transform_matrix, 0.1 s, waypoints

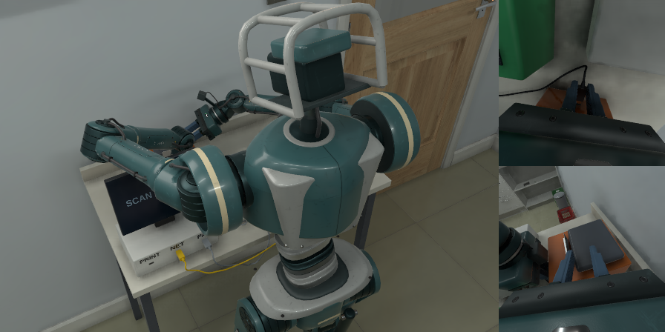R 574 112 145, 12 86 -49, 99 -13 0, 30. L 459 151 44, 4 -1 -100, -2 100 -1, 17. Base. Camera -645 434 1182, 67 -30 -68, -42 -91 -2
right matrix: 0.065 0.991 0.117 0.574 0.485 -0.134 0.864 0.112 0.872 0.000 -0.489 0.145; gripper: 0.030
left matrix: -0.999 -0.016 0.038 0.459 -0.016 1.000 -0.006 0.151 -0.038 -0.007 -0.999 0.044; gripper: 0.017
base: 0.000 0.000 0.000

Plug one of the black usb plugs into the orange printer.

right matrix: 0.071 0.990 0.124 0.574 0.487 -0.143 0.862 0.113 0.871 -0.001 -0.492 0.139
left matrix: -0.999 -0.016 0.028 0.465 -0.016 1.000 -0.002 0.151 -0.028 -0.002 -1.000 0.044; gripper: 0.000
base: 0.000 0.000 -0.001
